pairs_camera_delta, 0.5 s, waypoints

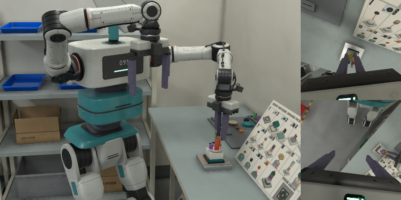R -4 -41 1228, -2 95 32, 78 -19 60, 128. L 293 150 1507, 0 94 33, 61 26 -75, 22. Base. Camera 1514, 1 -95 -31

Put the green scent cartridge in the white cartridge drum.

L: position x=+1 y=-28 z=-9 rotation rx=+0.1 ry=+0.1 rz=+0.0 grip=-1 | base forward=+0 left=+0 turn_left=+0.0
